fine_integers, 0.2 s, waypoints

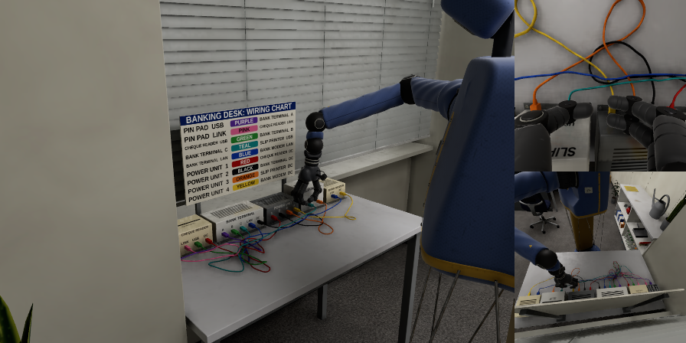R 688 -497 65, 9 6 -99, 40 91 9, 20, tips 0 -22 159, 15 20 160, -15 21 160. Camera 117 1081 721, 44 -85 -29, -89 -45 -2
68804,-49658,6501,6256,29994,1184,1986,0,-2214,15879,1517,1972,15968,-1517,2072,15983

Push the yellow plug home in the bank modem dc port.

66650,-54458,8092,6285,30056,966,1972,0,-2183,15883,1517,1936,15933,-1517,2051,15983
